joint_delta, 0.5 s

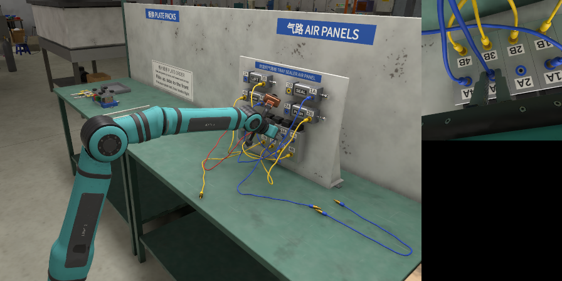R joints -16 15 84 12 26 -14, 957 270 1029, 76 30 -57, -37 93 0, 12. Base. Camera 318 -902 1597, 25 88 -41, 96 -28 0

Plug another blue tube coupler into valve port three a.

R500509488498503502488 B500500500
